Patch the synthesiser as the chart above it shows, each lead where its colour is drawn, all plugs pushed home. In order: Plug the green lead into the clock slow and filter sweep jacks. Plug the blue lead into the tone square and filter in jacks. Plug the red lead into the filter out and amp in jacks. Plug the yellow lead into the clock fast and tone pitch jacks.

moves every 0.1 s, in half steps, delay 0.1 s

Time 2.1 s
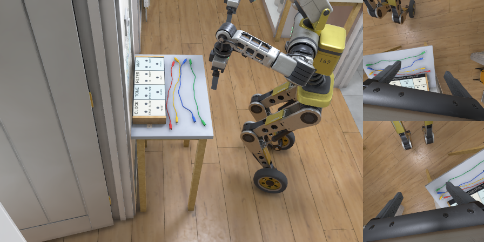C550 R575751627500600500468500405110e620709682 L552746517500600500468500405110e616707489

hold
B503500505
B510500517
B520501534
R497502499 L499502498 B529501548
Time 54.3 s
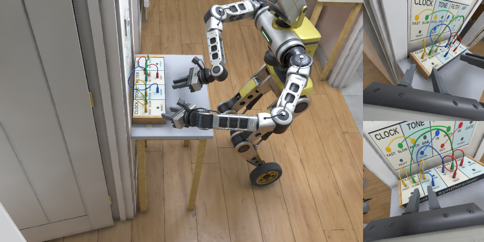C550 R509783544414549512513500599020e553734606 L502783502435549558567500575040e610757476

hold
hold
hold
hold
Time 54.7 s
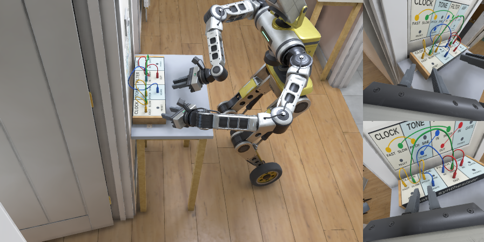C550 R508783544414549512513500599020e553734606 L502783502435549558567500575040e610757476

done
